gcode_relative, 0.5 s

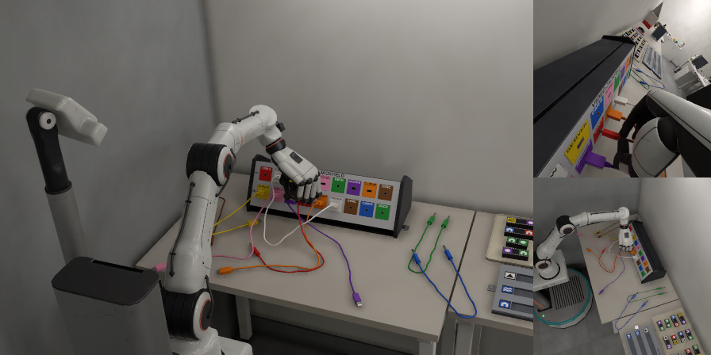R 702 -54 82, -8 7 -99, -7 -100 -7, 0, tips 22 56 153, 26 76 157, 9 61 100, -14 57 89, -30 56 80. Base. Camera -919 -690 1178, 79 36 -50, 38 -92 -7

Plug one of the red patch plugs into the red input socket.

G91 G1 X11.9 Y3.2 Z-6.4 A0.2 B0.1 C0.0 S0.0
M100 (thumb) 0.3 -0.4 0.9
M100 (middle) 0.4 -0.4 -5.4
M100 (ring) 0.3 1.0 -5.3
M100 (little) -0.7 1.1 -3.9
M100 (base) -0.3 -0.1 0.0
